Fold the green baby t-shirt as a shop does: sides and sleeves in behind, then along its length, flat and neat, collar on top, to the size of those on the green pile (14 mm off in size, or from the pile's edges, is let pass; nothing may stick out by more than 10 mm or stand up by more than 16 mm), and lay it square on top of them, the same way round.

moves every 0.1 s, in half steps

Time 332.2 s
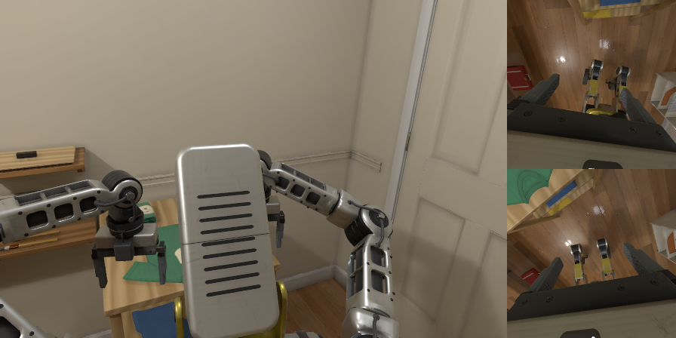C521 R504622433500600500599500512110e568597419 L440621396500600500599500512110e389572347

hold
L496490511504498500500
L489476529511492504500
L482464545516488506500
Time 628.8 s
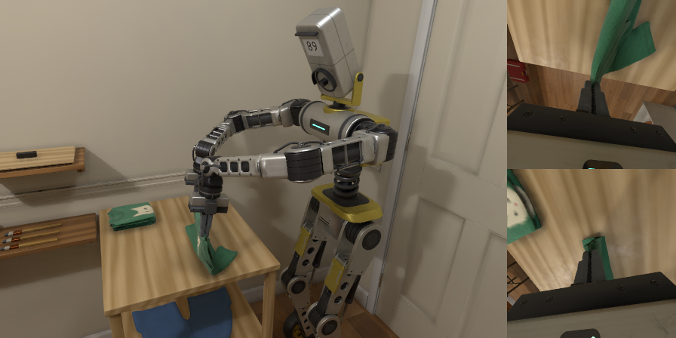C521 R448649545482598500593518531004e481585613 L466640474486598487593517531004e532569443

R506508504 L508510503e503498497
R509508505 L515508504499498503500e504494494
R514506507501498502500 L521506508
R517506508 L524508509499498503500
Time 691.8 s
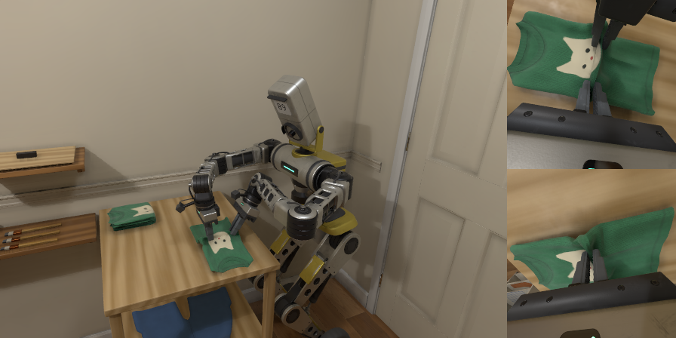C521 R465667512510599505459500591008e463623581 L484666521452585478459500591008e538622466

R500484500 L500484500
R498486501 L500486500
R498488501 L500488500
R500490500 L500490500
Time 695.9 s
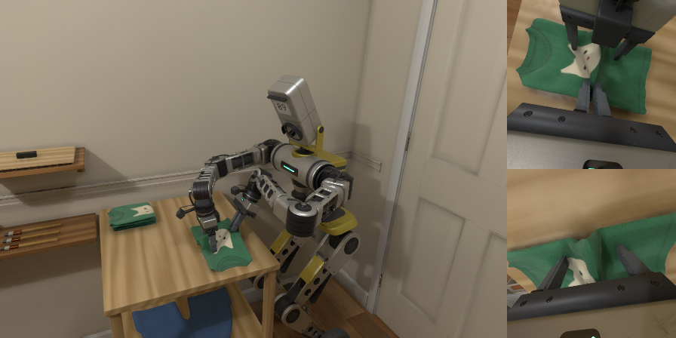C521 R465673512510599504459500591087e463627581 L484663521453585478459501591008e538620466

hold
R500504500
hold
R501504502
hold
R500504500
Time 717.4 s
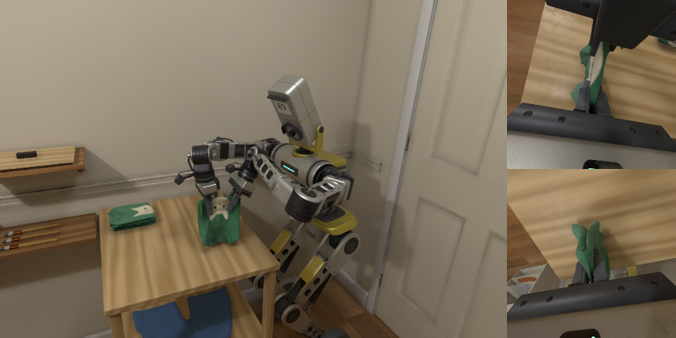C521 R465642512509599504459500591008e466606579 L479641518452585479459500591009e538608467

hold
hold
hold
hold
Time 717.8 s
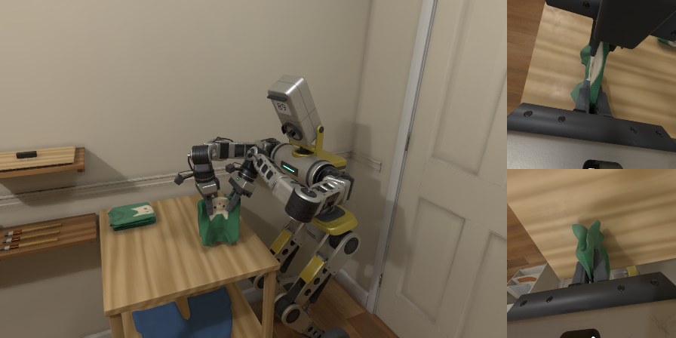C521 R465642512509599504459500591008e466606579 L479641518452585479459500591009e538608467

hold
hold
hold
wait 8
R497498499 L497496499500502500500
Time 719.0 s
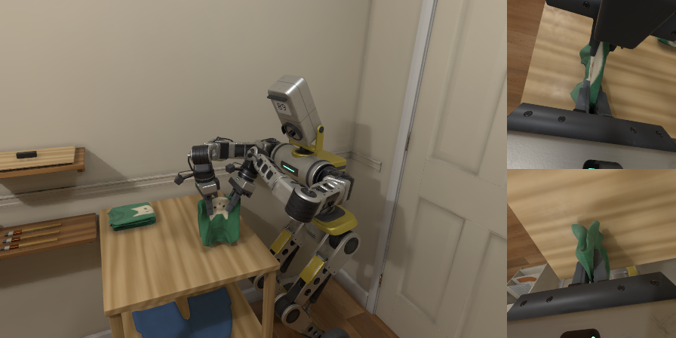C521 R465642512509599504459500591008e466606579 L479641518452585479459500591009e538608467

R494498496499504498500 L494494496497504499500
R489496496497508497500 L491494493495506498500
R484496494494510496500 L486494488495510498500
R479494492492514497500 L481494486492514497500
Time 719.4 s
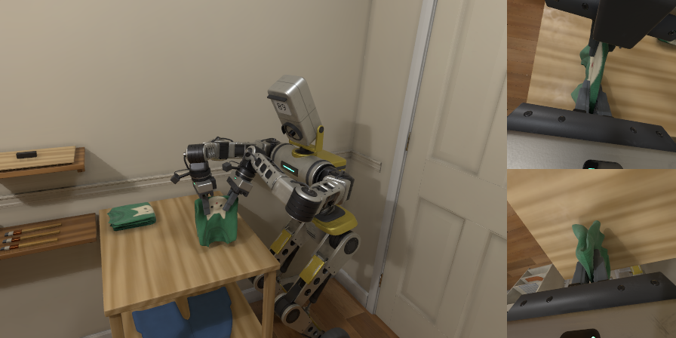C521 R462641511512599500465504594008e466606579 L477640517452585479465504594009e538608467

R476492491490516498500 L479492483490516498500
R472490490490518498500 L474492481490518498500
R468490487488520497500 L473490477488520497500
R466490486486522497500 L470490476488522497500
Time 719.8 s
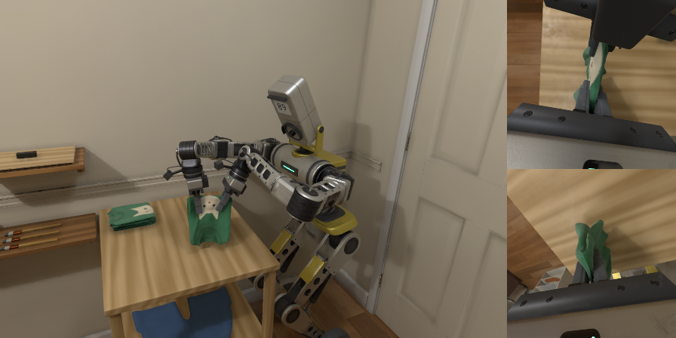C521 R456639509513599490479512597008e465605581 L471638512451584478479513597009e539607467

R465490489486524497500 L468490477486522497500
R466490486486522497500 L467490475484522498500
R465490485484522498500 L466488476485522500500
R464490487485522500500 L466490476485522500500
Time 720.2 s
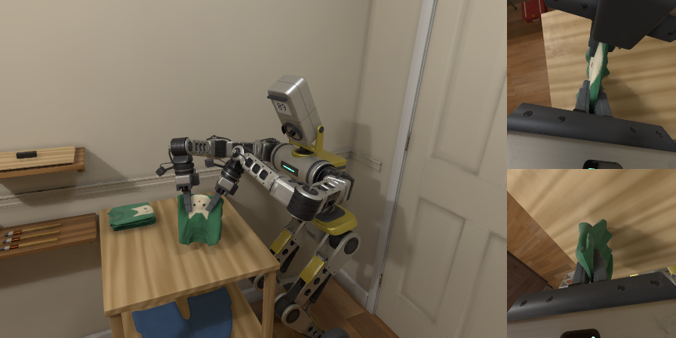C521 R448637506512597477496524597008e463606583 L464636507448583477496524597008e539606467

R467492488485520500500 L467492475485522500500
R468492487485520500500 L468492477485520500500
R468492487485518500500 L469492479485518500500
R468494487486516502500e491498515 L470492480486516502500
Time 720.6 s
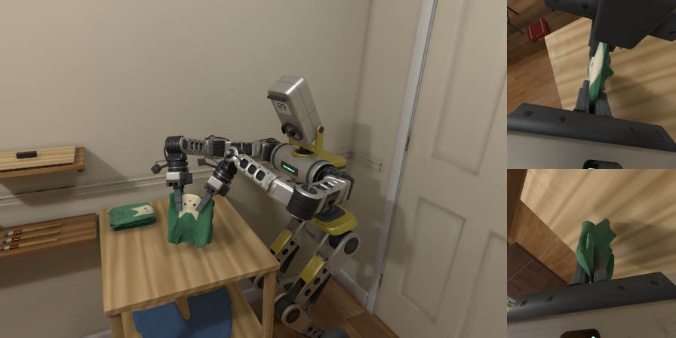C521 R441635503507593465510534593008e461607586 L456634502445580476510535593008e538606467

R468496487486516502500 L470494480488514503500
R470494487486516502500 L470496480486514502500
R468496487484514503500 L468496481484514503500
R468494487484514503500 L467494479485516505500e497494503
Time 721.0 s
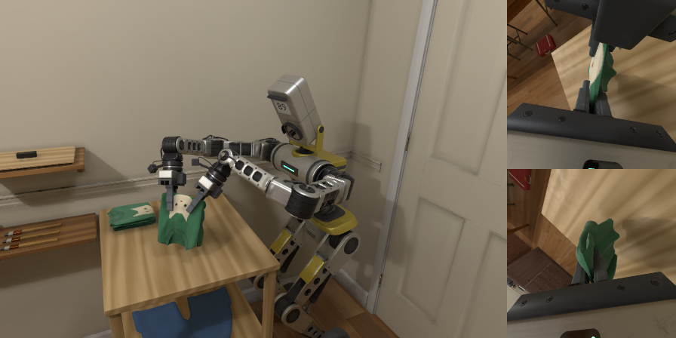C521 R435634501502590455518544588008e459607589 L450633498441577474518544588008e537606468

R467494488485516505500 L465494480485516505500
R468494486485516505500 L464496478485514505500
R466496486483514505500 L465496480485514505500
R466496486483514505500 L467496479483514505500
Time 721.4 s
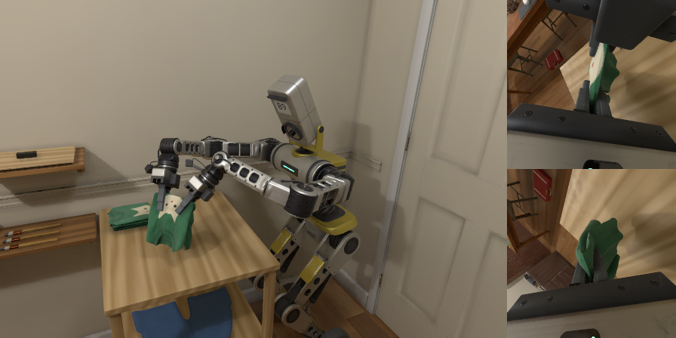C521 R426633498492583444527556579008e458609592 L441632493435571472527556578008e536606469

R468494486483514505500 L465496480483514507500
R468494486483514505500 L465496480483514507500
R468496486483514507500 L465496480483512507500
R470496487483512507500 L468496481483512507500
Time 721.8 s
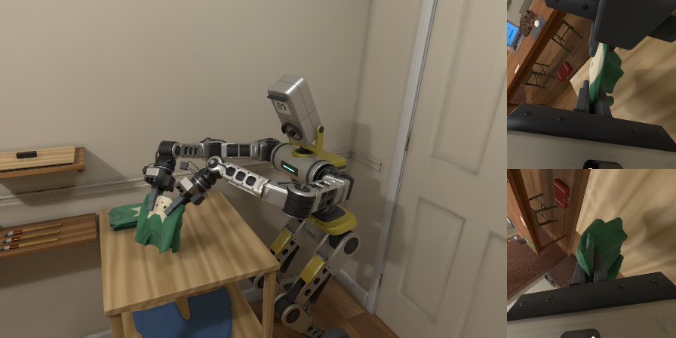C521 R420632495483575437531565569008e456611593 L435631489429564471531565569008e535607469

R470496487483512507500 L470496480485512506500
R471496489483512507500 L471496482486512508500
R474498490486512508500e496504511 L471496484486512508500
R474498490486510508500 L474498485486510508500
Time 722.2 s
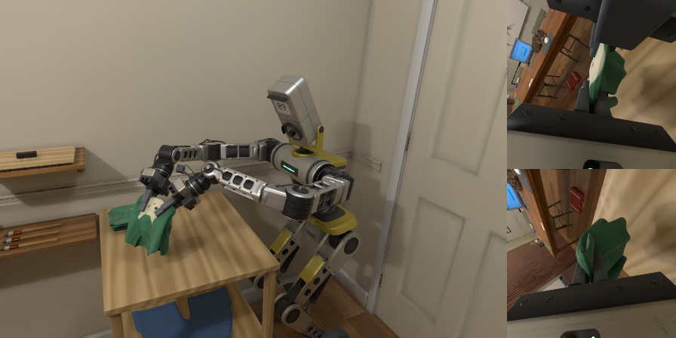C521 R413631492472565430533575557008e455613595 L427630485423556471533575557008e534608470

R476496489486510508500 L476498484486510508500e498500501
R478498490488510507500 L477498486486510508500
R481496491486510508500 L477496486486508508500
R481496491486510508500 L477498488488508507500
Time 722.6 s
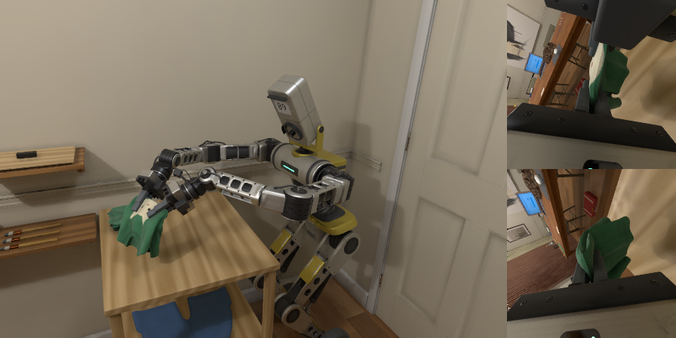C521 R409631490464557427532582548008e455615596 L422630482418549471532582548008e534609470

R479498492486508508500 L477498486487510510500
R478498490487508510500 L477498486487510510500
R478498490485510511500 L477498486487510510500
R481496491485510511500 L477498488485510511500
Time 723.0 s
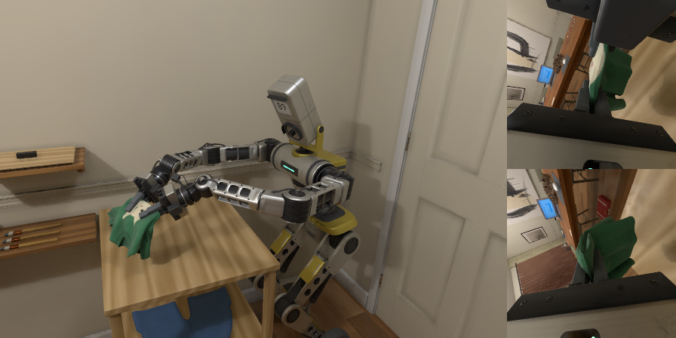C521 R404630488454545424528589536008e455618596 L416630479412539473528589536008e533611470

R479498492487510510500 L477498488485508511500
R479498492487510510500 L477498488488508512500
R481498491487508510500 L479498487490508511500
R483496490488508512500 L479498487489508509500
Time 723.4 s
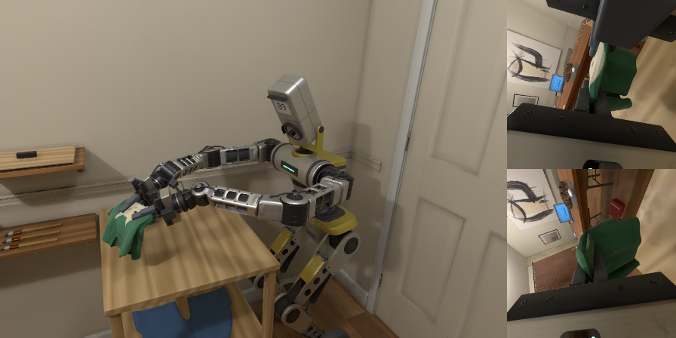C521 R399630486446534423523594526008e455620595 L411629476407529476523594526008e532614471

R483498492488508512500 L480498489489508509500
R484498494489508509500 L483500490489508509500
R484498494491506508500e504508489 L485498491490506511500
R489498494491506508500e504508489 L486498493491506510500
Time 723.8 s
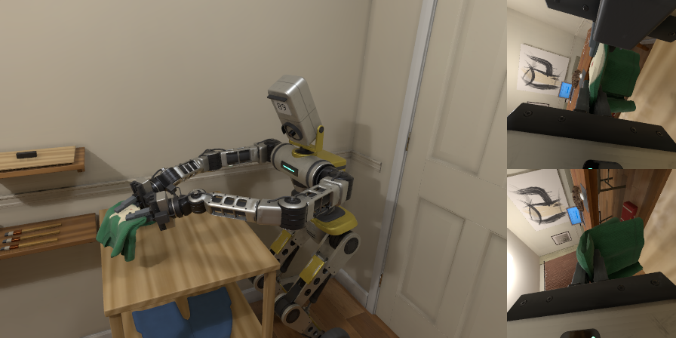C521 R396629485440525424518597518008e456623593 L408629474405521478517597518008e531618471

R489498496492506508500 L488500492494504507500
R491498495493504505500 L491496493493504505500
R492500497495502504500 L491500495495504504500
R495500498497502503500 L494500496497502503500
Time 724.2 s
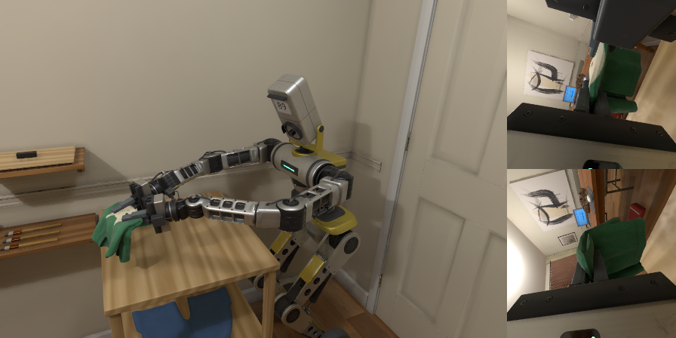C521 R394629484437519425514598513008e457625591 L405629473403516481514598513008e530619472

R497500499497502503500
L500498500499500503500
hold
R500498500
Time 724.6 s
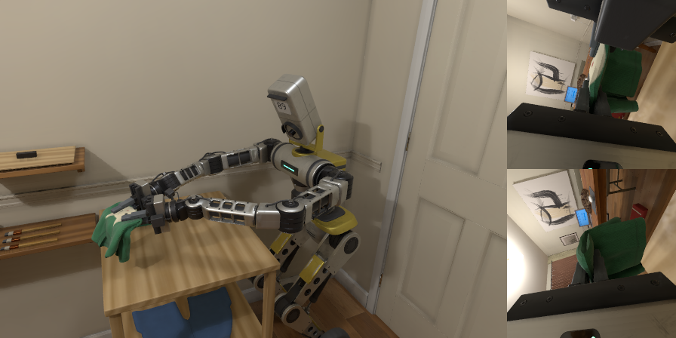C521 R394629484436517425513598512008e457626591 L405629473403515481512598512008e530620472

L500500500
hold
hold
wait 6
Re503516497
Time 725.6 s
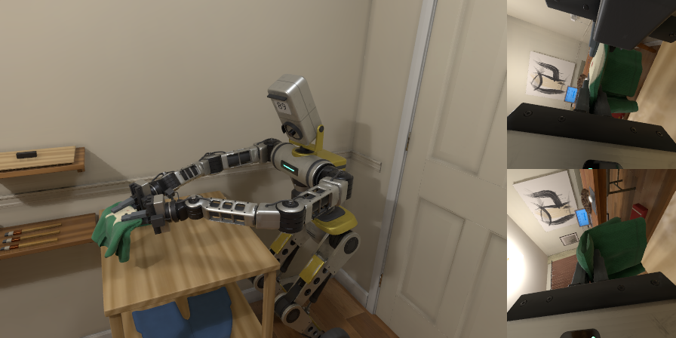C521 R394629484436517425512598512008e457626591 L405629473403515481512598512008e530621472

Re507532491
Re510536489
Re513534490
Re515534485
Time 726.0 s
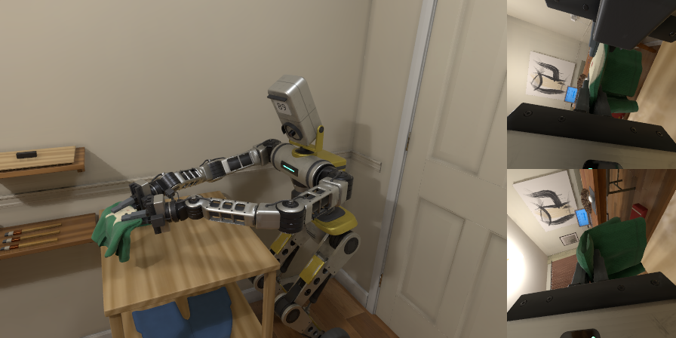C521 R394629484436518425513598512008e459633589 L405629473403515481512598512008e530621472

Re517532484
Re516526482
Re520526481
Re523526477
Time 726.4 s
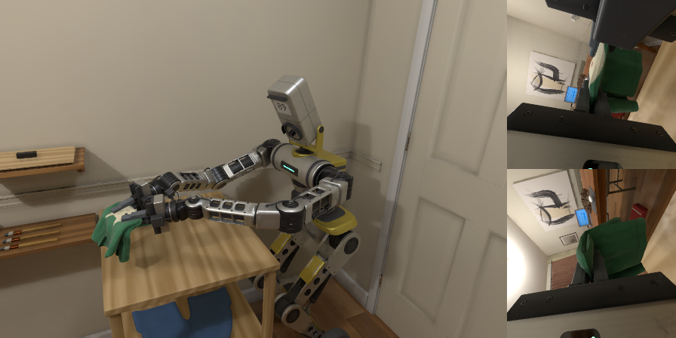C521 R394629484436518425513598512008e463639585 L405629473403515481512598512008e530621472

Re522522475
Re525520476
Re526518475
Re527514473
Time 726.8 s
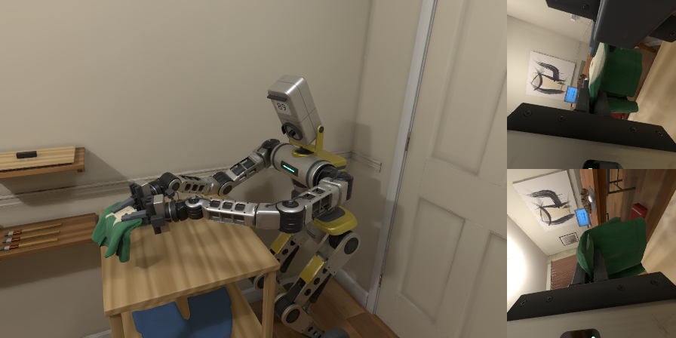C521 R394629484436518425513598512008e469643580 L405629473403515481512598512008e530621472

Re526510474
hold
hold
Re507502495
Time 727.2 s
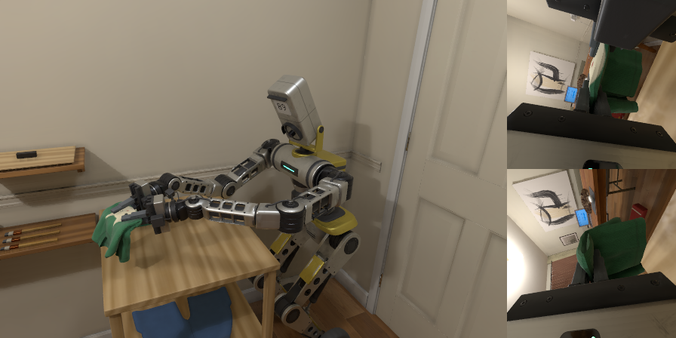C521 R394629484436518425513598512008e472645577 L405629473403515481512598512008e530621472

hold
hold
R498500501
hold
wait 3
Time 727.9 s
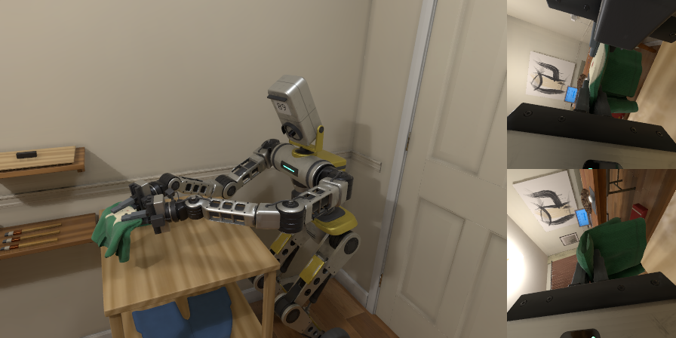C521 R394629484436517425513598512008e473645576 L405629473403515481512598512008e530621472

B500500496
B500500484
B500500467
R497500503 L497500503 B500500452
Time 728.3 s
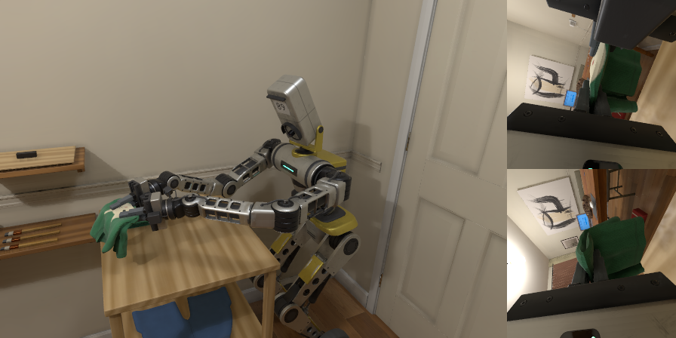C521 R389629492432517429513598512008e473645581 L400629481402515486513598512008e524621474

B500500442
R499500503 L499500503 B500500438
B500500440
B500500449
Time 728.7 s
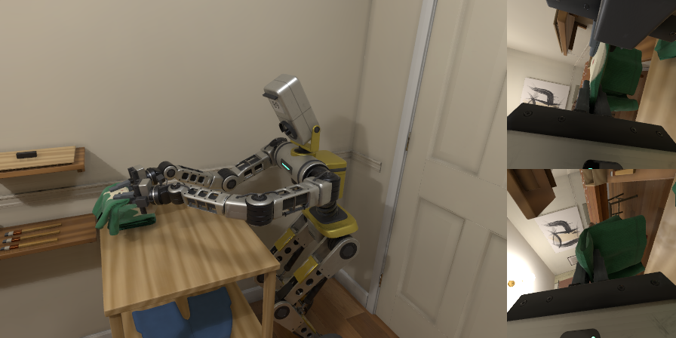C521 R375629526420517442515598509008e474645597 L384629513401515504515598509008e505621483

B500500463
R501498497 B500500481
L501500497
R502500495 L502500495
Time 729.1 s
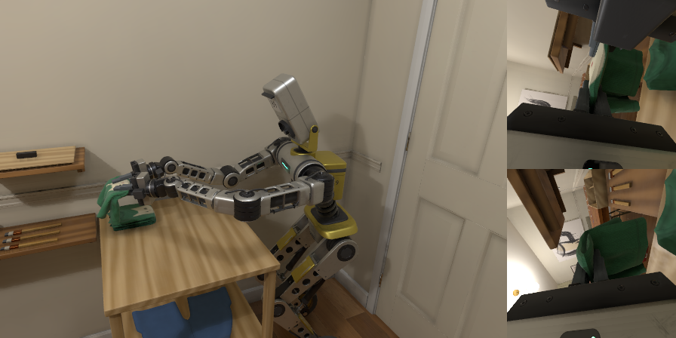C521 R372629539417517448516598508008e475645604 L379629526402515511515598508008e498621487

R501500497
hold
hold
hold
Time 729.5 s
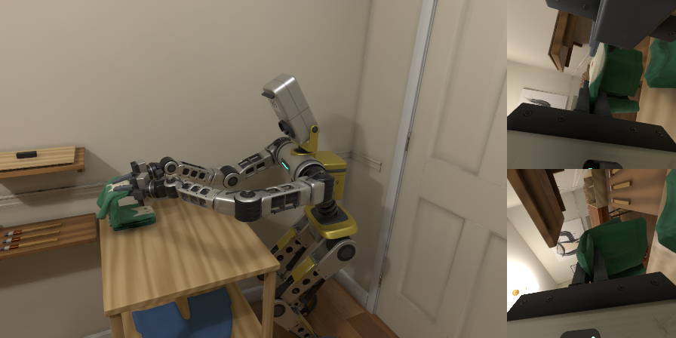C521 R372629538417517448516598508008e475645603 L380629525402515511515598508008e498621487

R500500500
hold
hold
hold
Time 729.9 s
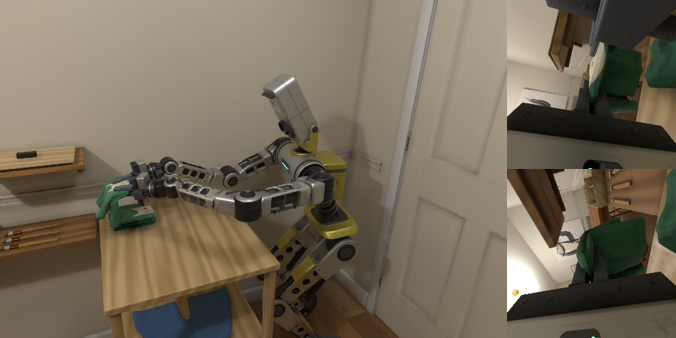C521 R372629538417517448516598508008e475645603 L380629525402515511515598508008e498621487

hold
hold
hold
hold
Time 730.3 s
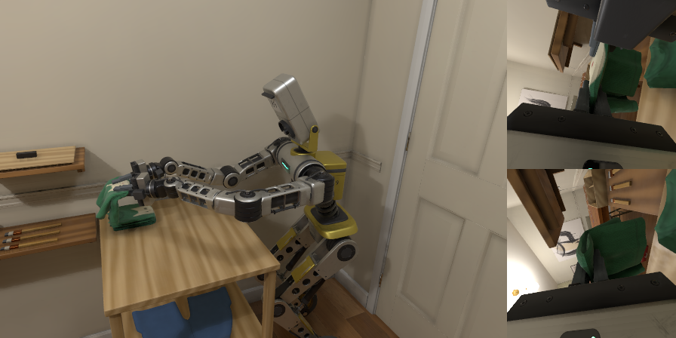C521 R372629538417517448516598508008e475645603 L380629525402515511515598508008e498621487

hold
hold
hold
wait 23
R499500503 L498500501
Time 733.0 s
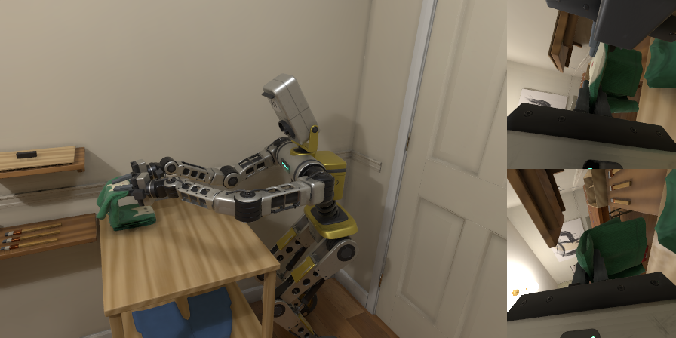C521 R372629538417517448516598508008e475645603 L380629525402515511515598508008e498621487

R497500503 L497500503498502501500
R494500507 L496500506
R492498508498500501500 L492500508
R490500511 L490500511
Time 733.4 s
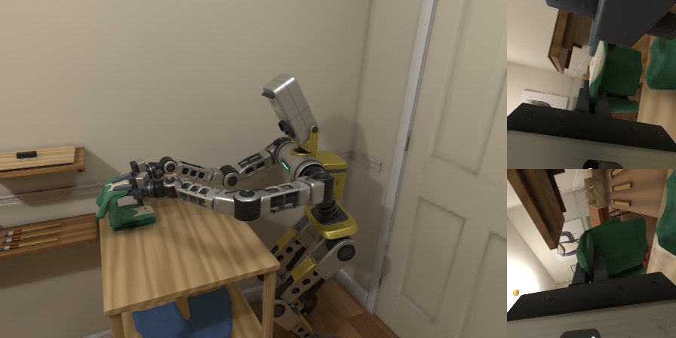C521 R371629540416517448515599508008e474645604 L379629526402514511515599507008e498621488

R488502512499500503500 L490502511
R488502512 L488502512499500503500
R487500514 L487502514
R485502515498500501500 L487502514
